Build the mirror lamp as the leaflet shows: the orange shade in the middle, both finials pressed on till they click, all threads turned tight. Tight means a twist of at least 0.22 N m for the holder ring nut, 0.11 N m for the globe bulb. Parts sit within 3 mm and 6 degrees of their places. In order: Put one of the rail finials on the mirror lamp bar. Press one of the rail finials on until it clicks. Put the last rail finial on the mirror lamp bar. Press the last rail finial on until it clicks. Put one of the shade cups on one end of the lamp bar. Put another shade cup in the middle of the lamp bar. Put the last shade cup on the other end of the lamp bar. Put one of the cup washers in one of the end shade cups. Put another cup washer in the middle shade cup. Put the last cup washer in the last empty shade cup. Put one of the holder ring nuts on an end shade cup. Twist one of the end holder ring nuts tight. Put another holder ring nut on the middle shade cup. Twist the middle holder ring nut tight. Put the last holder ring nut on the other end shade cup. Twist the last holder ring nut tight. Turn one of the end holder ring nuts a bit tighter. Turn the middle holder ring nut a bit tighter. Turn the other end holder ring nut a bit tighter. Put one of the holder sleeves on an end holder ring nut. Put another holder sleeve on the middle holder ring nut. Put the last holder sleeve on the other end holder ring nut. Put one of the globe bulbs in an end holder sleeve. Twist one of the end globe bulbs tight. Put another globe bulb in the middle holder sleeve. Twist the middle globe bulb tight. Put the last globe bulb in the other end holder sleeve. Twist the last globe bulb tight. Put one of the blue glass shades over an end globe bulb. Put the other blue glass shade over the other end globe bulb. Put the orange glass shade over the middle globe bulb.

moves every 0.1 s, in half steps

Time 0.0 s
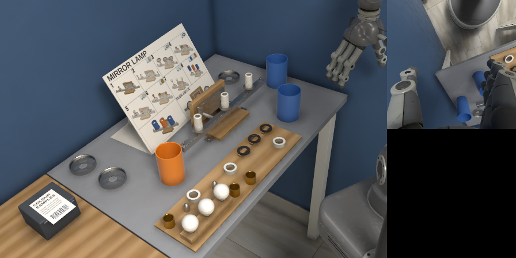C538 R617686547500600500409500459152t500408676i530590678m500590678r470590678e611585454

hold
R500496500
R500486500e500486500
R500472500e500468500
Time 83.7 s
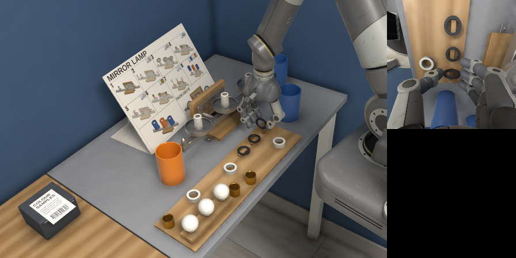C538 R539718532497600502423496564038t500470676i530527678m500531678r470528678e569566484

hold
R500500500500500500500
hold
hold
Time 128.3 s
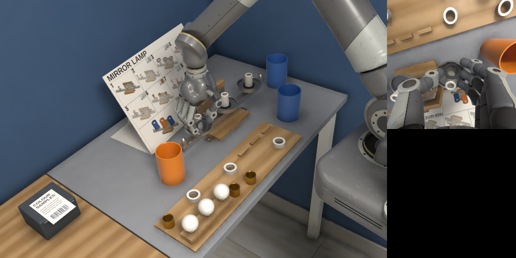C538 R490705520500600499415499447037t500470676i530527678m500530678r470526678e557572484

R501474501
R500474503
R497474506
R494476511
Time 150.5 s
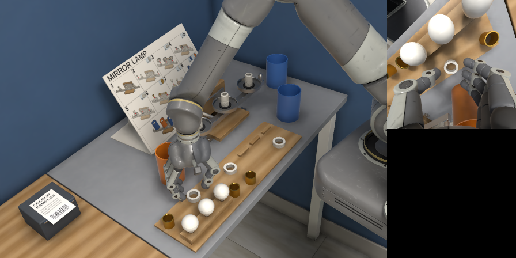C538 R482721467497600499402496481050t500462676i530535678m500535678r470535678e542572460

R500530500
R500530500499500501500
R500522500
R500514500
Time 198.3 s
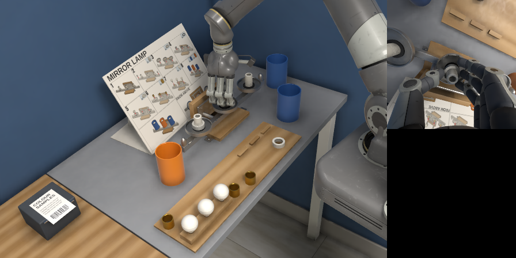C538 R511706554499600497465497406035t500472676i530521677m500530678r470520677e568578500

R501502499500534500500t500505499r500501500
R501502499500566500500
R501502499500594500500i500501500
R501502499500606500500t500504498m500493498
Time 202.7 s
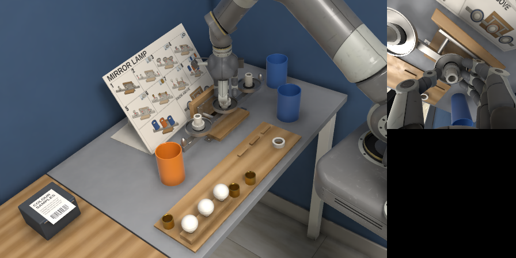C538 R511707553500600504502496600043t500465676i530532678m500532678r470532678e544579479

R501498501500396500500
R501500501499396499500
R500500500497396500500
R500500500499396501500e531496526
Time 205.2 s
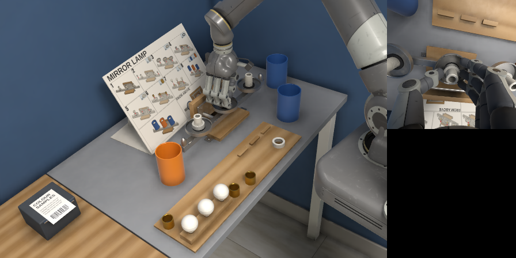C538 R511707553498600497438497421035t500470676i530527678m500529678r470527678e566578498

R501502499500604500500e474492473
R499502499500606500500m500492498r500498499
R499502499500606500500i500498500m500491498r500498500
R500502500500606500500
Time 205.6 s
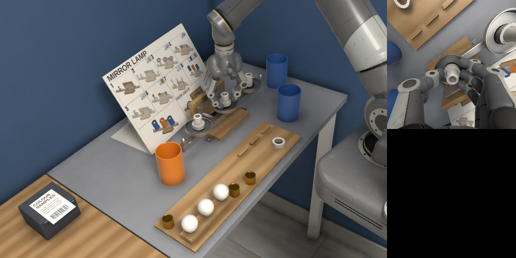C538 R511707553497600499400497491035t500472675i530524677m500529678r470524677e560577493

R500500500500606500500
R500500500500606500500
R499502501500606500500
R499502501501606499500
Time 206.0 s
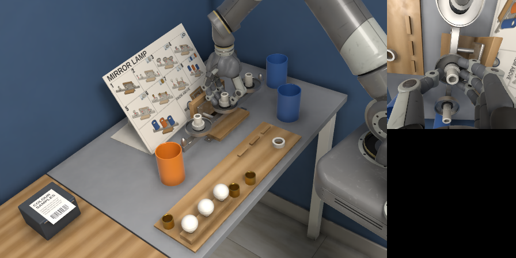C538 R511707553497600501426497567034t500472675i530523677m500529678r470524677e554576487

R501500501501606499500e458508465
R501500501500606500500
R501500501500606500500
R501500501500606500500
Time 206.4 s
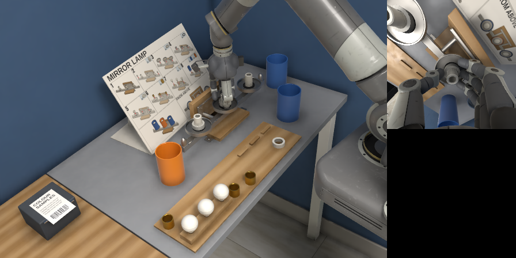C538 R510707553499600503499497600034t500472675i530523677m500529678r470523677e545579480

R501502501501606499500
R503500503501606499500
R504500502500606500500
R504502502500606500500
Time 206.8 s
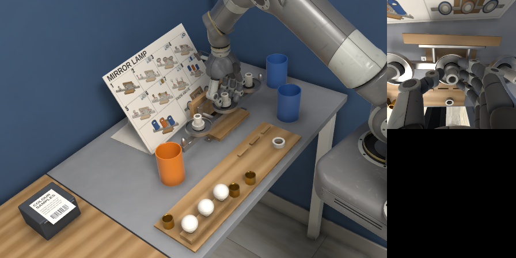C538 R510707553502600503573497569034t500471675i530522677m500529678r470523677e537583474

R504502502499606499500
R504500502499606499500t500509498m500491498
R506500500500606500500
R504500499500606500500e461538477
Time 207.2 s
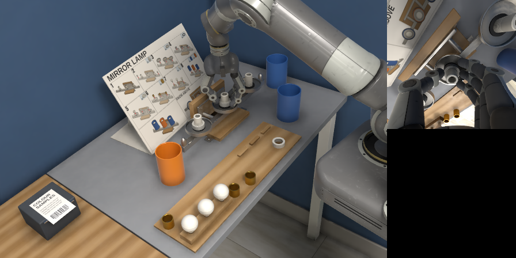C538 R510707553503600500600497493034t500471676i530523677m500529678r470523677e529590469

R504502499499606499500
R503502500499600499500
R504500499500560500500
R503502497500520500500
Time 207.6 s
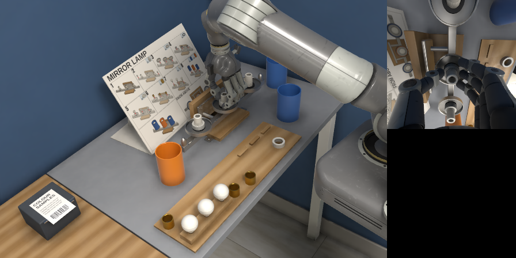C538 R510707554502600498574497433034t500471676i530522677m500529678r470523677e522597466

R503502497
hold
Rt500507498m500494498
R503500497499494499500t500502500m500498500
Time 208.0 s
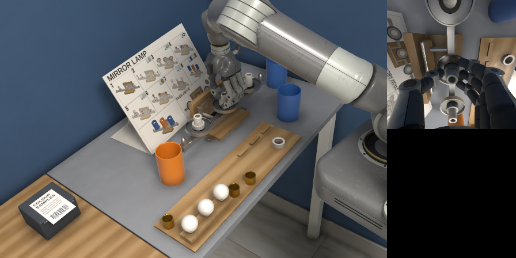C538 R510707554502600498573497431035t500471676i530522677m500529678r470523677e522598465

R503498497499488499500t500499500i500501500m500501500r500501500
R503498497500474500500t500498500i500503500m500502500r500503500
R501500499500456500500t500497500i500504500m500504500r500504500
R501500499499428499500t500497500i500505500m500504500r500505500
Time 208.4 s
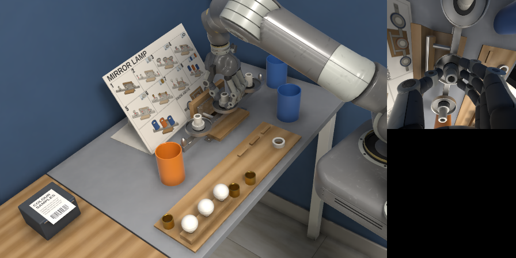C538 R511707553503600499588497454041t500467676i530525677m500531679r470526677e524595466

R501500499499404499500t500497499
R501500499500396500500m500501500
R500500500500396500500i500503500r500502500
R500500500500396500500r500502500
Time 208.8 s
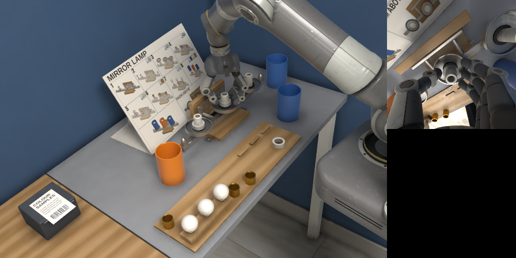C538 R511707553504600502595496531045t500465675i530529677m500533679r470530677e531588470

R500500500499394501500i500503501m500499500r500502501
R501498499499394501500r500502501
R501498499500396500500
R500498500500396500500i500501500
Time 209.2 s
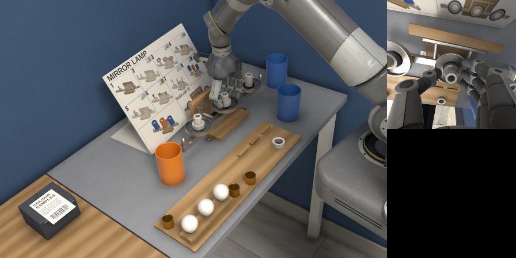C538 R511707553501600503542497591044t500465675i530531678m500532679r470532678e540581476

R500500500500396500500
R501500501500396500500
R500500500500396500500
R501500499500394500500
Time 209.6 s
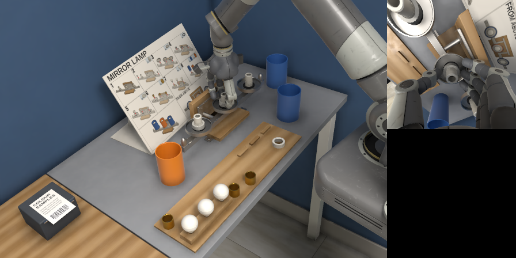C538 R510707553499600504462496593044t500465675i530532678m500532679r470532678e548577482

R500498500499394501500
R501498501499396501500e531496526
R501500501500396500500
R500500500500396500500
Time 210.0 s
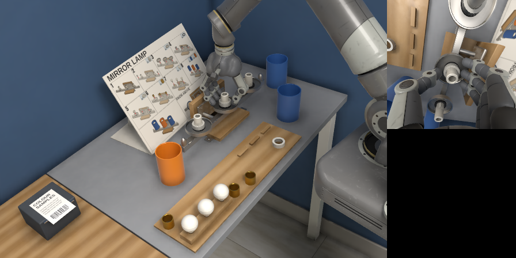C538 R511707553497600501407496536044t500465675i530532678m500532679r470532678e556576488

R500500500500394500500
R501500501500394500500
R500500500500396500500
R500500500500396500500
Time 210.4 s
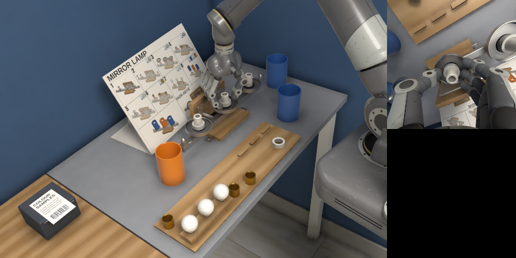C538 R511707553497600499406496465044t500465675i530532678m500532679r470532678e562576494

R500500500500394500500
R500500500499396499500
R499500501500404500500
R500500500500440500500
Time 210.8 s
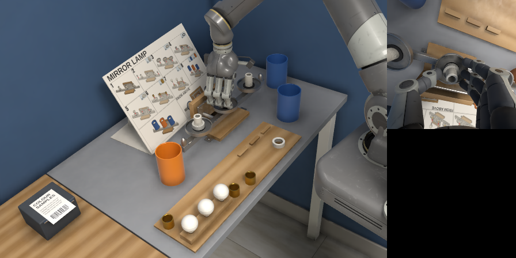C538 R511707553499600497464497407044t500465675i530532678m500532679r470532678e568578500

R501500499500480500500
hold
hold
R500500500500504500500t500503500i500496500m500495499r500496500
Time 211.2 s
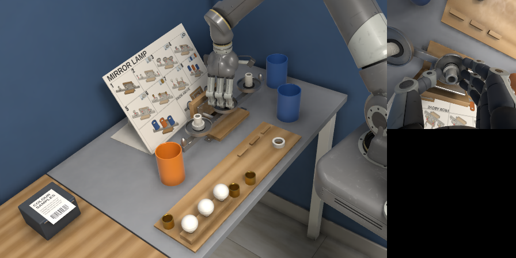C538 R511707553499600497467497406044t500465675i530532678m500532679r470532678e568579500

Rt500504500m500494499r500495500
R500500500500504500500i500495500m500494500r500495500
R500500500500508500500t500504501i500496500m500496500r500496500
R500500500500518500500t500504501i500496500m500501500r500497500
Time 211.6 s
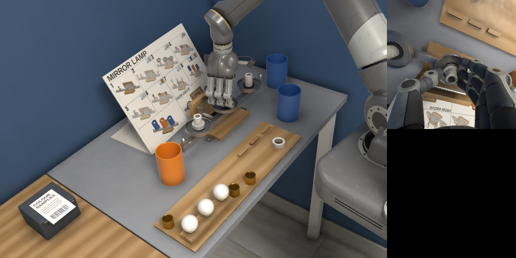C538 R511707553499600497462497408036t500469676i530526678m500528678r470526678e568578500

R500500500500536500500t500499500i500501500m500499500r500499500
R500502500500566500500t500503499i500499500m500496499r500499499
R500504500500592500500t500506497i500498499m500494498r500497499
R500502500500604500500t500509497i500496499m500493498r500496499
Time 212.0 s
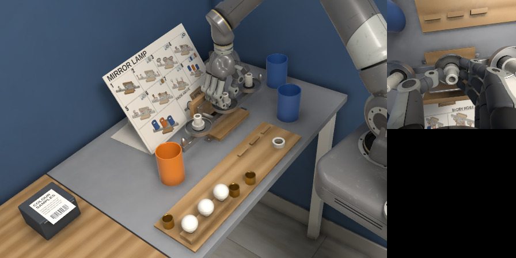C538 R511707553498600497424496435035t500470675i530525678m500528678r470524677e565578497

R500502500500606500500e470492471
R500502500500606500500m500492498r500497499
R500500500500606500500i500498499m500491498
R500500500500606500500i500498500
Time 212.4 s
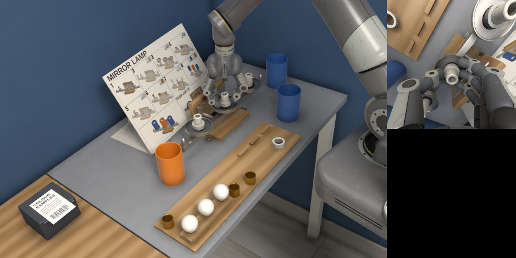C538 R511707553496600500402496521034t500471675i530522677m500528678r470521676e559576491

R500502500500606500500i500499500
R500500500500606500500
R501500501500606500500
R501502501499606499500
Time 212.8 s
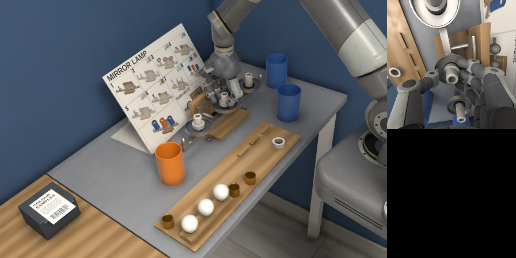C538 R510707553497600503449496586034t500471675i530522677m500528678r470520676e552576485

R501500501500608497500
R501500501501606499500
R503500500500606500500e458518468
R503500500500606500500
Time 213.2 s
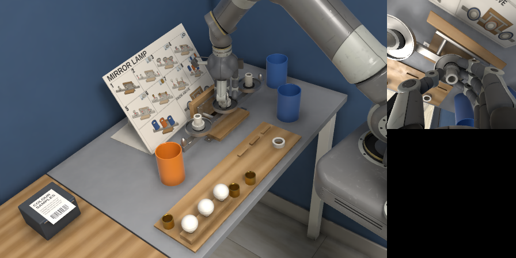C538 R510707553500600503519497598034t500471675i530522677m500528678r470520676e543579478

R501502501500606500500
R503502500500606500500
R503502500499606499500
R501502501499606499500t500508498
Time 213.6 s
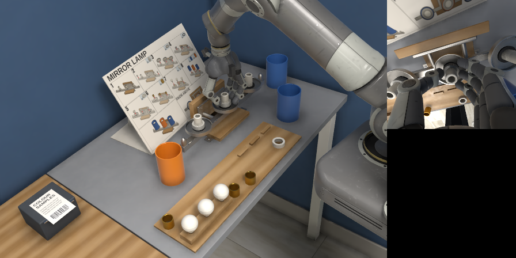C538 R510707553503600501590497543033t500471675i530522677m500527678r470520676e534585473

R503502500501606499500
R503502500501606499500
R503502500500606500500
R503502500500606500500
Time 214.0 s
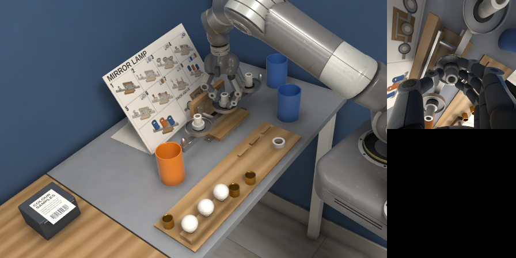C538 R510707553503600500593497463033t500471675i530522677m500527678r470520676e526592468

R503500500499598499500
R501502499499560499500
R501502499500520500500t500506499i500501500m500494499r500500501
Rt500503500i500502501m500495499r500502501
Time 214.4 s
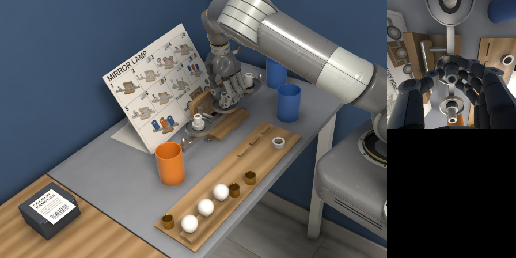C538 R510707553503600498573497432033t500471675i530522677m500527678r470521677e522597465

hold
Rt500502499i500501500m500496499r500501500
R503500500500496500500t500501500i500499500m500499500r500499500
R503500500500490500500t500500499i500500499m500501500r500499500
R500500500499476499500t500499500i500502500m500503500r500501500
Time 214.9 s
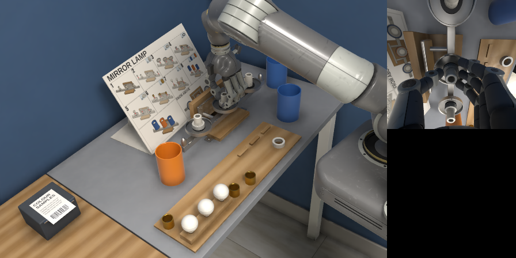C538 R511707553503600499575497434034t500469676i530523677m500527678r470521677e523596466

R500500500499458499500t500497500i500504500m500504500r500504500
R500500500499430501500t500496500i500504500m500505500r500505500
R501498499499406501500i500503500m500503500
R501498499500396500500
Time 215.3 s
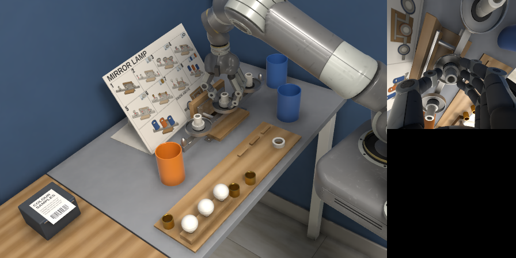C538 R511707553503600499598496480043t500466676i530527677m500532678r470525677e527591469

R500500500500394500500t500501500i500504500r500505500
R499500499500394500500t500501500i500504501r500505501
R500498500500396500500i500504501r500505501
R501498499500396500500t500500501e532474519
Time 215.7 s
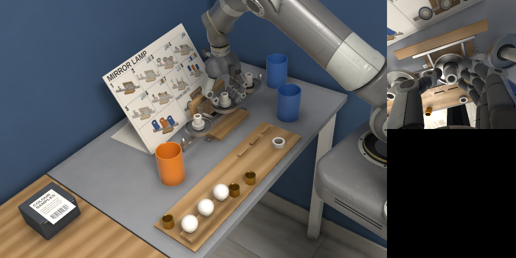C538 R511707553503600502581496559043t500466676i530530678m500532678r470530678e535584473

R500500500500396500500t500499500
R500500500499394501500i500501500
R503500500499396501500
R503498500500396500500
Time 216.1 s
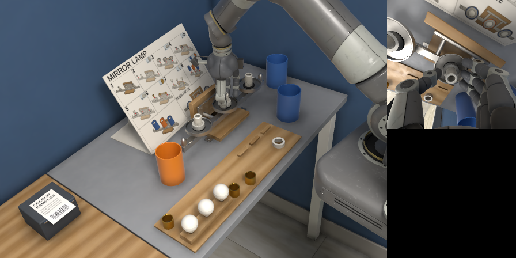C538 R511707553500600503513497599044t500465676i530532678m500532678r470532678e544579479

R500500500500394500500
R499500499500394500500
R501500501500396500500
R501498501499396501500
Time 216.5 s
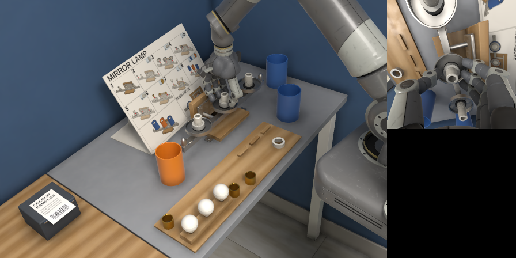C538 R511707553498600503436496577044t500465676i530532678m500532678r470532678e552576485

R500500500499396501500
R500500500500396500500
R500500500500396500500
R500500500500394500500e524504525
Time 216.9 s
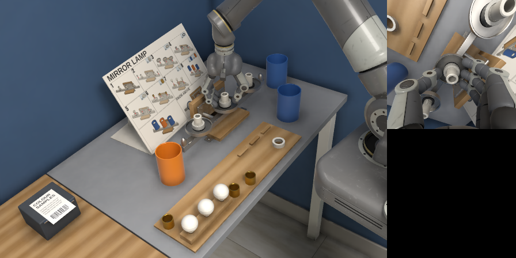C538 R511707553496600500400496506044t500465676i530532678m500532678r470532678e560576492

R501500501500394500500
R500500500500396500500
R500500500500396500500
R500500500500396500500
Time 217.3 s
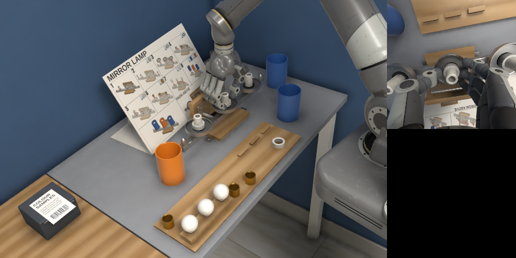C538 R511707553498600498428497431044t500465676i530532678m500532678r470532678e565577497

R499500501500402500500
R500500500500440500500
R500500500500480500500
hold
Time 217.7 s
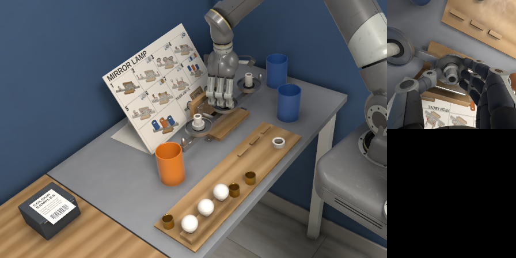C538 R511707553499600497468497405044t500465676i530532678m500532678r470532678e568578500

hold
R500502500500504500500t500504500i500496500m500495500r500496500
Ri500495500r500495500
R501500499500504500500t500504500i500495500m500494500r500495500
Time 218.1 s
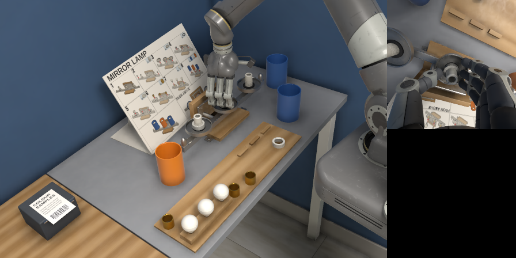C538 R511707553499600497466497406038t500468676i530529678m500529678r470529678e568578500

R500498500500508500500t500504500i500495500m500496500r500496500
R500498500500518500500t500504500i500497500m500499500
R500500500500536500500t500501500i500499500m500498499r500499500
R500502500500566500500t500503499m500496499r500499500
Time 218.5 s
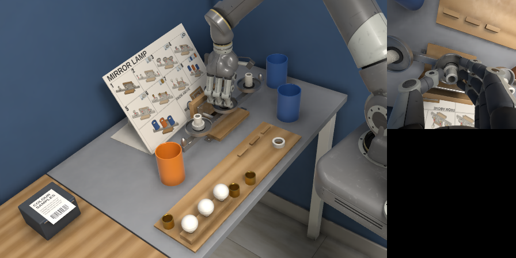C538 R511707553499600497456497410034t500470676i530525678m500528679r470525678e567578499

R501502499500592500500i500500499r500499499
R501502499500604500500t500504499i500498499m500495499r500497499
R500504500500606500500
R500504500500606500500e467498471
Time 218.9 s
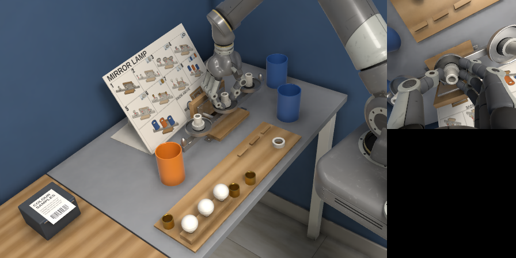C538 R511707553497600499405497470033t500471675i530524677m500527678r470523677e562577494

R500502500500606500500
R501502501500606500500
R501502501500608500500
R501502501500608500500
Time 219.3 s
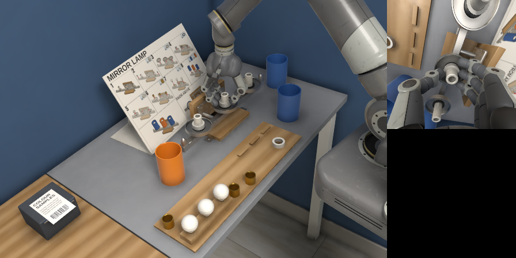C538 R510707553496600501409496541033t500471675i530524677m500527678r470523677e555576488

R501502501500606500500
R501502501500604500500
R500502500499606499500
R500502500499606499500
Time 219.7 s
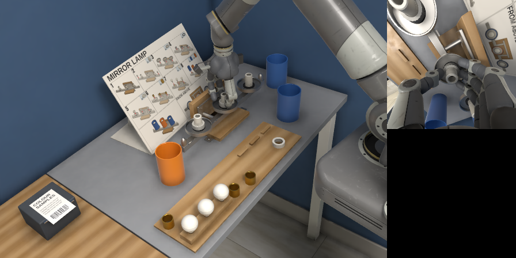C538 R510707553499600503478497598033t500471675i530524677m500527678r470523677e548578482

R500502500501606499500e455518468
R501502499501606499500
R500502500500606500500
R501502501500606500500
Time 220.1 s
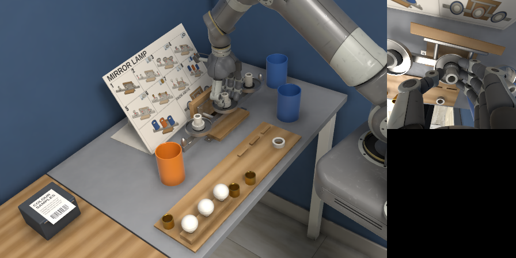C538 R510707553501600503557497582033t500471675i530524677m500527678r470523677e539582475

R503502500500606500500
R501502499500606500500
R500502500500606500500t500504499
R501502501499606499500e458540476
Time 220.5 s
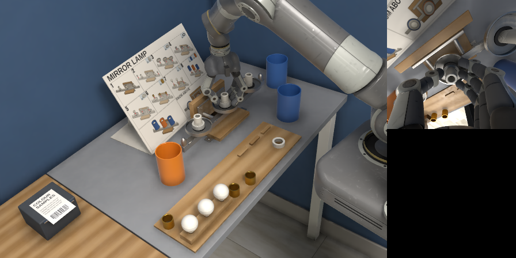C538 R510707553503600501599497514033t500470676i530524677m500526678r470523677e531588470

R501502501499606499500
R501504501500606500500t500505499
R503502500500598500500
R501502499500560500500
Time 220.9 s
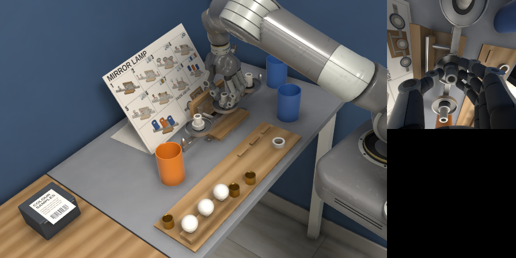C538 R511707553503600498579497438031t500471676i530524677m500526678r470523677e523596466

R500504500500520500500
hold
Ri500499500
R501504499499498499500t500502499
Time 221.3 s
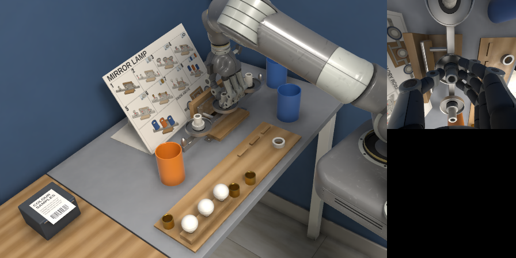C538 R510707553502600498572497431030t500472675i530523677m500526678r470523677e522597465

Rt500501500m500499500
R501502499t500499500i500501500m500501500r500501500
R501498499t500498500i500503500m500502500r500503500
R501490499t500496500i500505500m500504500r500504500
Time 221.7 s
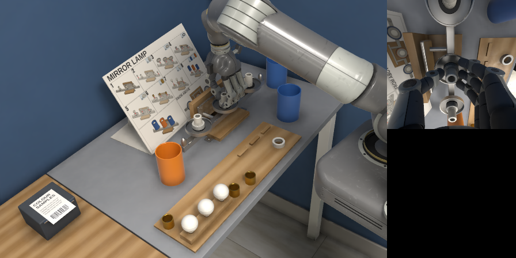C538 R511706553503600498573497431032t500471675i530524677m500526678r470523677e522597465

R501466499t500495500i500506500m500505500r500505500
R501442499500498500500t500493500i500508500m500507500r500509500
R503438497500490500500i500507501m500506500r500508501
R509448495500478500500i500505501
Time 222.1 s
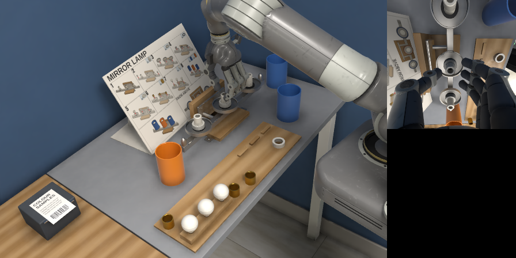C538 R511696553503600498575497434045t500465676i530532677m500533678r470532678e525591463

R517468486500454500500
R527486477500430500500i500502500r500502500
R537502470500420500500
R543514464499418499500
